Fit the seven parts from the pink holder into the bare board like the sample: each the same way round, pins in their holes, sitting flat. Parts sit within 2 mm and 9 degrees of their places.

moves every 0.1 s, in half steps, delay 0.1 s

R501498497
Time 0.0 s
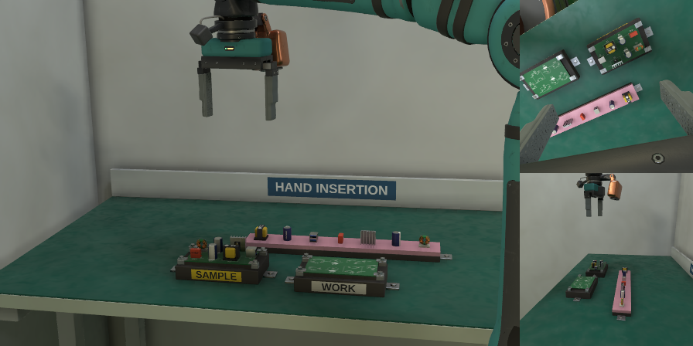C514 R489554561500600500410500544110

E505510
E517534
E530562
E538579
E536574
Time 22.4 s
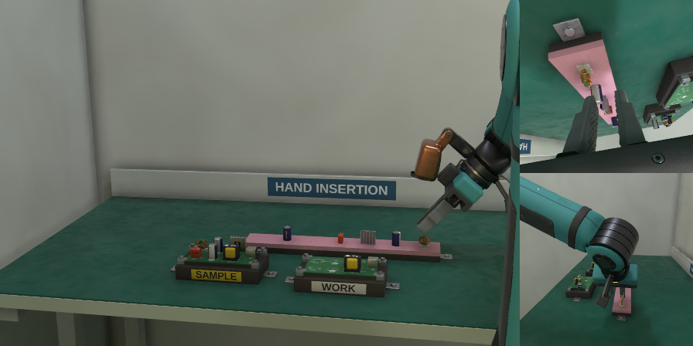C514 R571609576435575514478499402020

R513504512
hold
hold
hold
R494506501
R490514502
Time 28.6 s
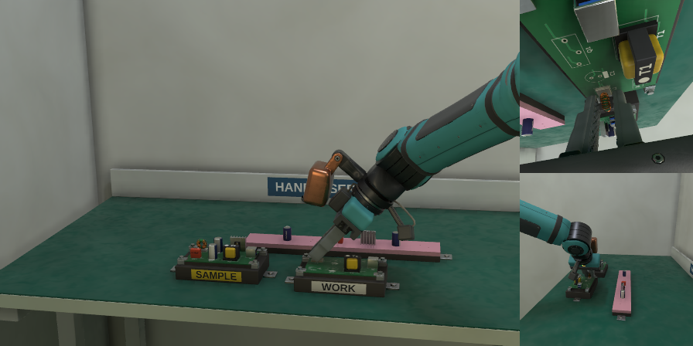C514 R520613554435575514478499402016

R500462498
R500454498500500500514
R500460500
R504474507
R515486529
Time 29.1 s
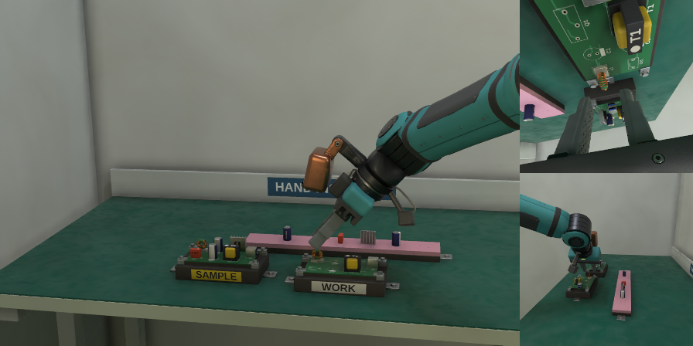C514 R520607554436575514478500402030

R528494559
R546498596
R559504626
R565516637
R564526633
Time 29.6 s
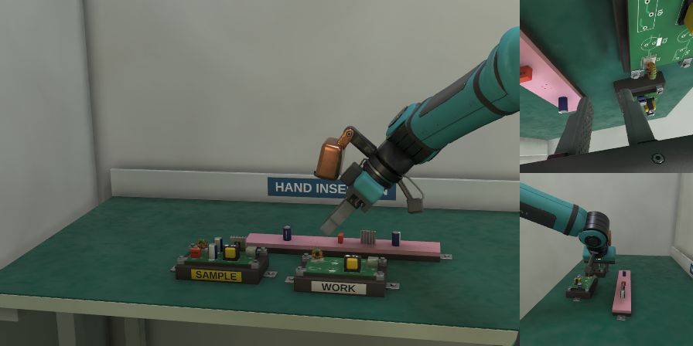C514 R527606570435575514478499402030

R551528601502500498500
R535524566
R518514533
hold
hold
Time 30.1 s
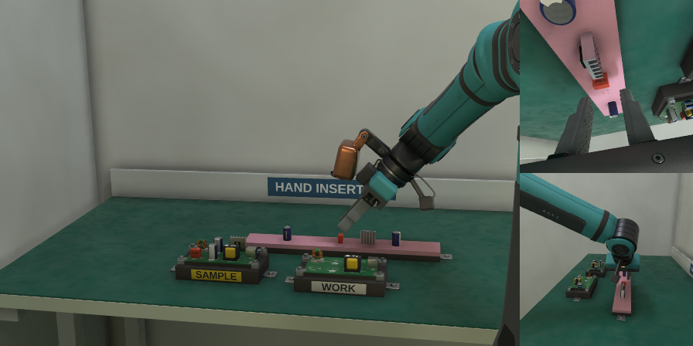C514 R536611586436575514478500402030

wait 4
R502496498
R501496496
hold
hold
R500496498
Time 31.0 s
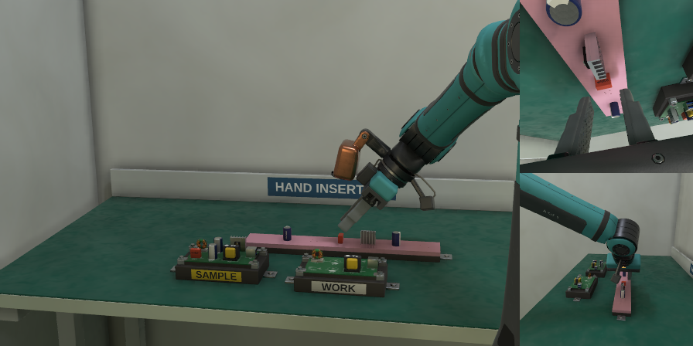C514 R536611587436576514478500402030

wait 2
R496506499
R490514500
R486522501
R488526501
R492524500
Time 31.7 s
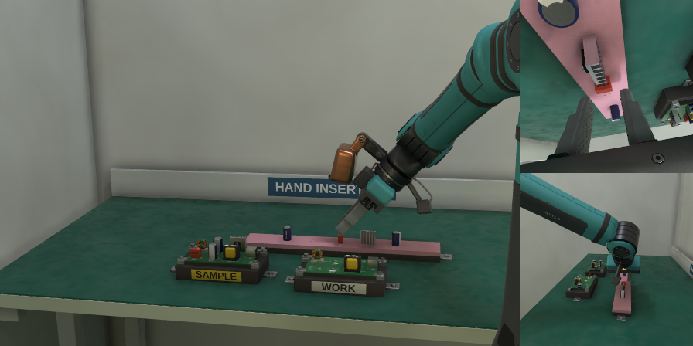C514 R534613587436576514478500402030

R496516499
R498508498
R500502498
hold
hold
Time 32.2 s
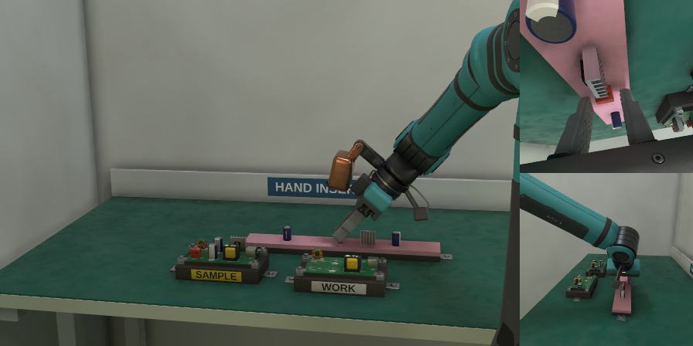C514 R533616587436576514478500402030

R502498498500500500470
hold
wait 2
R500496498
R500490498
R500478498500502500500
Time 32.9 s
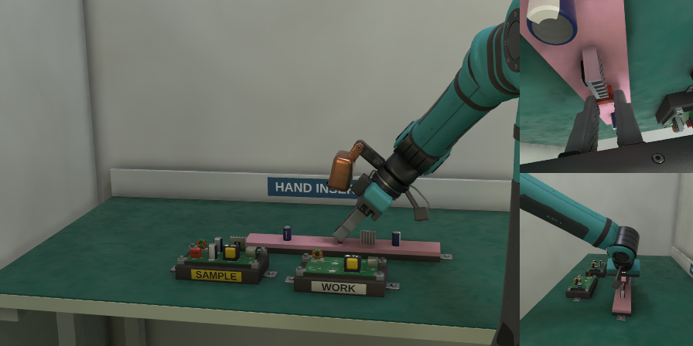C514 R534616587436576514478500402017

R499456494500510500500
R495436489500524500500
R491430478500548500500
R487436466502572501500
R485456456503582501500
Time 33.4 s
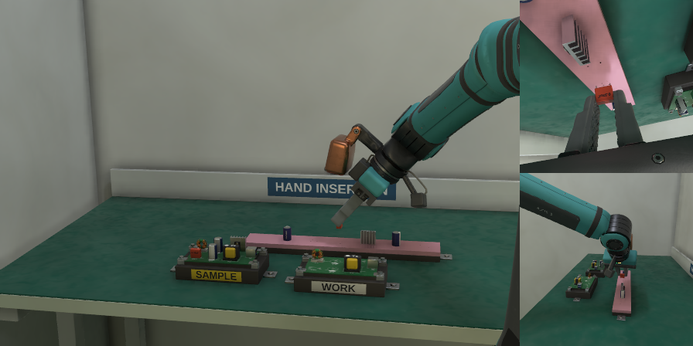C514 R532607586439576523463499407017

R483474448503580501500
R481486443503570501500
R479492438501560502500
R476494431501552501500
R473496428501546501500
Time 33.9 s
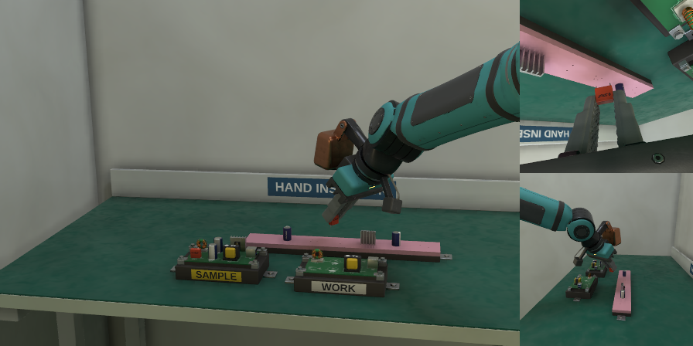C514 R529603575459576550423500436017

R472496425502542501500
R471496425502540501500
R473498428499540502500
R476498431499544502500
R478498433500548500500
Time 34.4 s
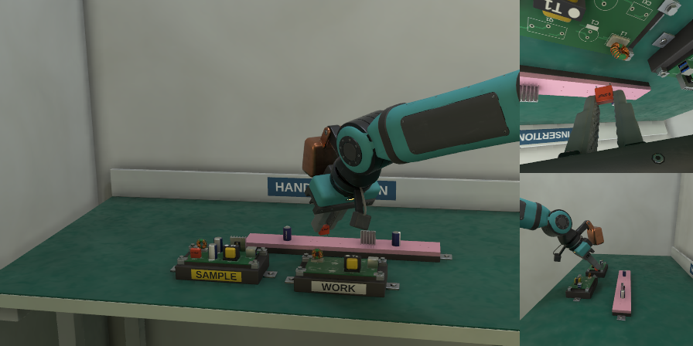C514 R524603561474576560408500461017

R480500436500556500500
R483504440500564500500
R486510445502570500500
R489524452502568500500
R492532462502558500500
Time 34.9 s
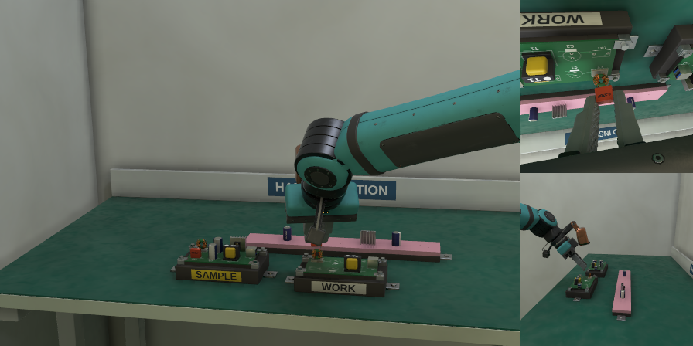C514 R520604548500576565400500500017

R495532476500540500500
R498526486
hold
hold
hold
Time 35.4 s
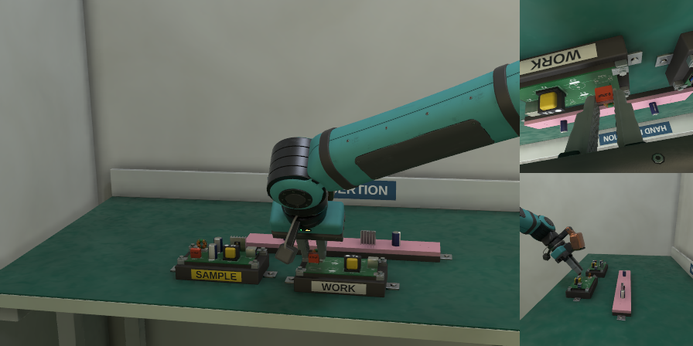C514 R519609544514575564402500522017

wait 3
R501500504
R502504508
R500506510
R500506508
R501506504
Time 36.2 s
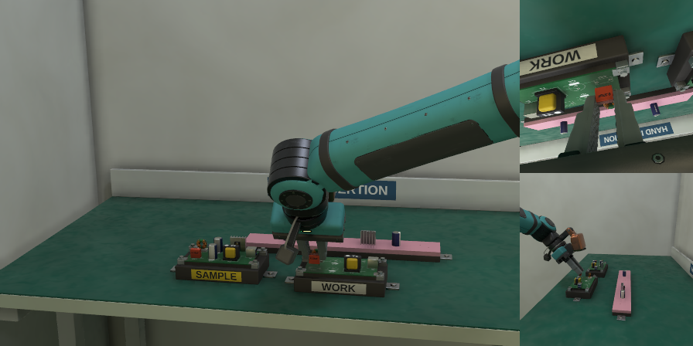C514 R520610545514576564402500522017

R500508502
R500510500
R500510498
hold
R500504498
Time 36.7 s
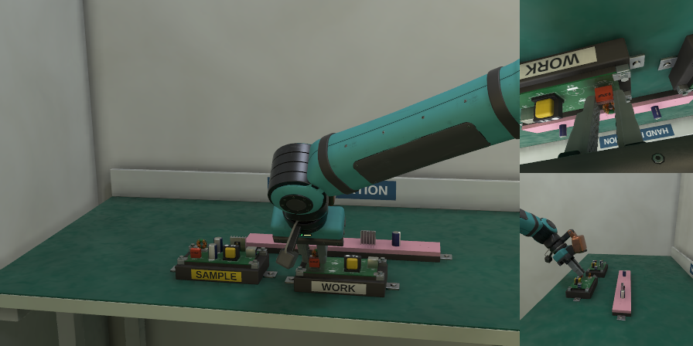C514 R520612546514576564402500522017

hold
hold
hold
R500500498500500498510
R500500498500500500509
hold
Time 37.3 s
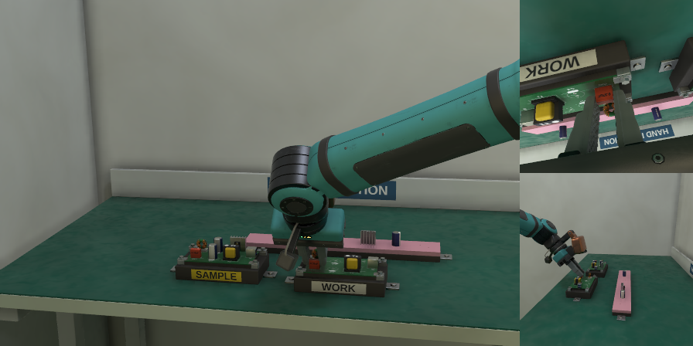C514 R520613546514576564402500522025

R500498498500500500500
R500492498
R500484498
R498470500
R499456504500504500503
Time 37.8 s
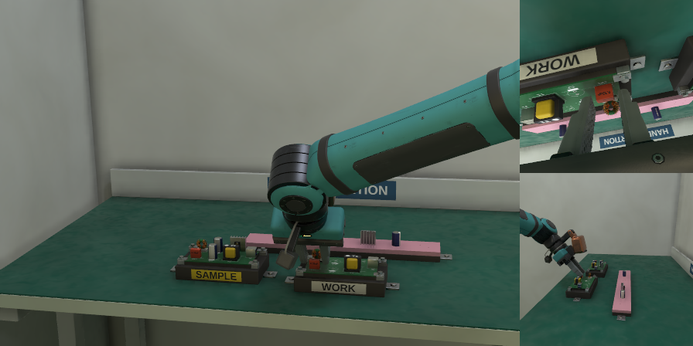C514 R520612546514576564402500522026

R495456522500514500500
R490468545498530500500
R483482572496546501500
R478494596494562502500
R474498611494572502500
